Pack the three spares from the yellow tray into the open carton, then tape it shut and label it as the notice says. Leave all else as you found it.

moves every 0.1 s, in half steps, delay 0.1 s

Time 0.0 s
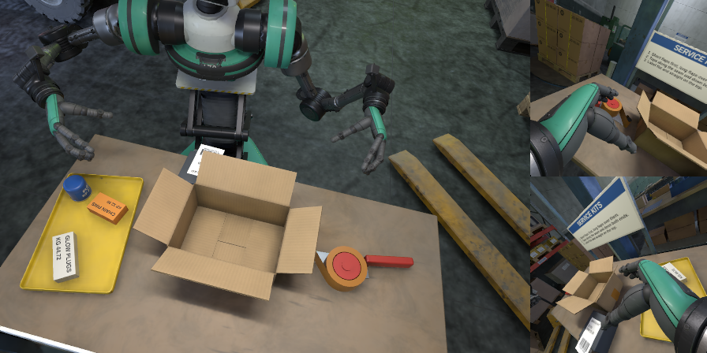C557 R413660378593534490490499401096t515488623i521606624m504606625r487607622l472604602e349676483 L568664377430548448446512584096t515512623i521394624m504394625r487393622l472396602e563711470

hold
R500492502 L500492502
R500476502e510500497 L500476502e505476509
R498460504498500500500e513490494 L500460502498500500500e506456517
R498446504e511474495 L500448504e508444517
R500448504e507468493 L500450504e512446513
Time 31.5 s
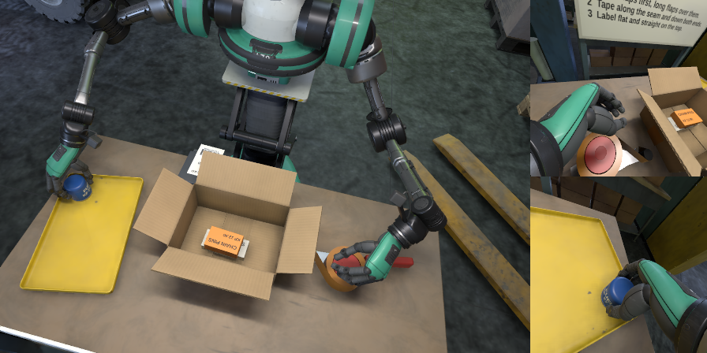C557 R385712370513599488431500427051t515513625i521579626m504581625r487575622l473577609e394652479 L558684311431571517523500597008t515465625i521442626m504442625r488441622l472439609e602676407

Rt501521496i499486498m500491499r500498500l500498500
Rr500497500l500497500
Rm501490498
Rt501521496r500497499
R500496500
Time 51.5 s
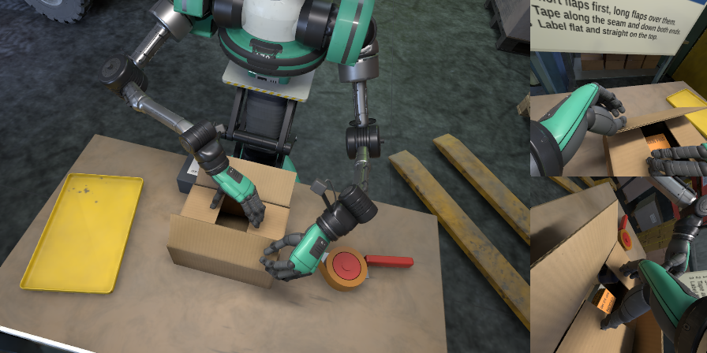C557 R498688345492594466597500477096t516488623i522608623m504606626r487607622l472603603e419655422 L517676312431571516523501597005t517462623i521442626m504442625r487441621l472439609e585678400

Ri500496501 L508538537t499508503
Ri500495501 L504534522t498504501r500505499
Ri500494502 Lt498499500r500509498
Rt500499501i500492503 Lr500510498
Ri500491503 Lr500510498
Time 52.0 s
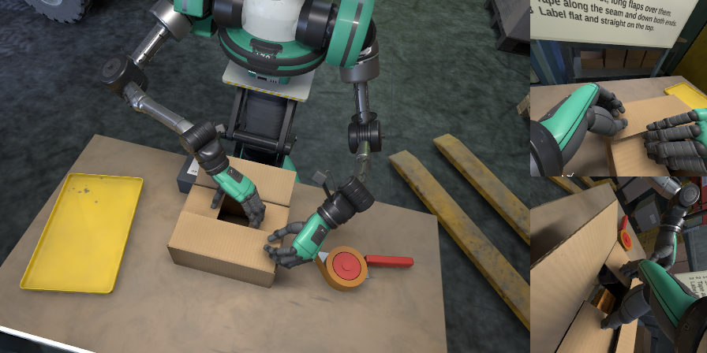C557 R498689345492594466597500477096t516489623i521606623m504606626r487607622l472603603e419655422 L519682320431571515523502597010t515467625i521442626m504442625r488436623l472439609e589683408

Ri500491502 L500508502r500508498
Ri500492502 Lr500506498
R498490504
R501468512i500494502
R505442524i501496501
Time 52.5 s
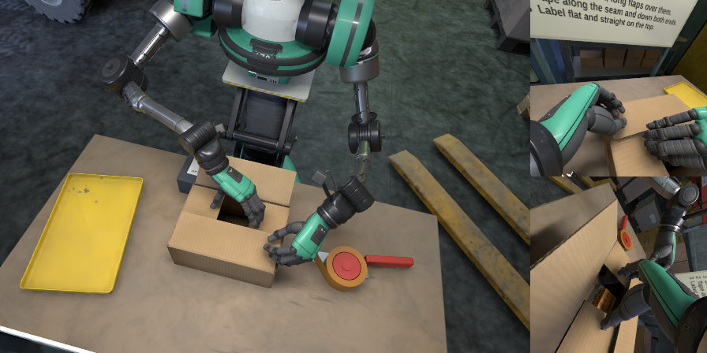C557 R498688345492594466597500477096t515488623i521597626m504606626r487607622l472603603e418655422 L519682320431571516523501597008t515465625i521442626m504442625r488443621l472439609e589683408

R510422537i500507499 L500506500r500502500
R516426555498494500500i500511497 Lr500501500
R525450576496488500500i500510497e479482510
R530478591496484500500 Lr500501500
R531498597496482500500 Lr499500500
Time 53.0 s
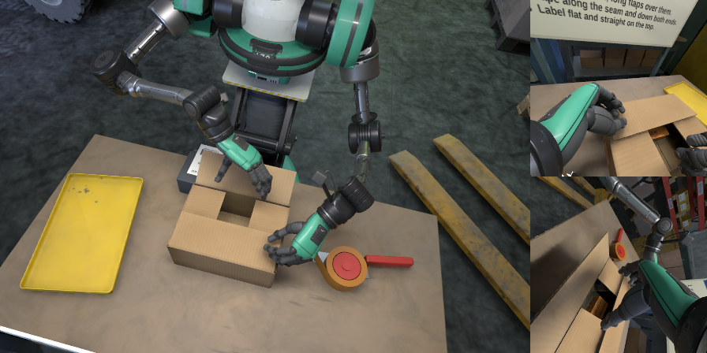C557 R501672358493593464598500481096t515488623i521604625m504606626r487607622l472603603e414649423 L519682320431571516523501597008t515465625i521442626m504442625r488443621l472439609e589683408

R533512599498480500500i500501500
R533516599496480500500 Lr500499501
R530532587496482502500 Lr500499501
R523558564498486502500
R512582533500490500500e493530531
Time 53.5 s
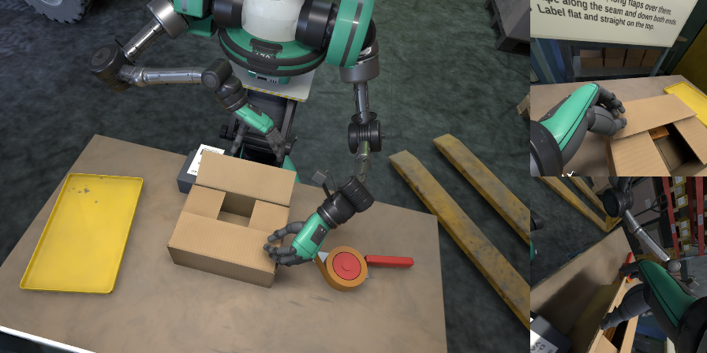C557 R510674383499591459600500498096t515488623i521606624m504606626r487607622l472603603e411653429 L519682320431571516523501597008t515465625i521442626m504442625r488443621l472439609e589683408

R503594506e494528533 Lr499498501
R494580479e498522520
R487546455e502508504
R486504447500502502500e506494485
R489464453502504504500e509480471 Lr500498501
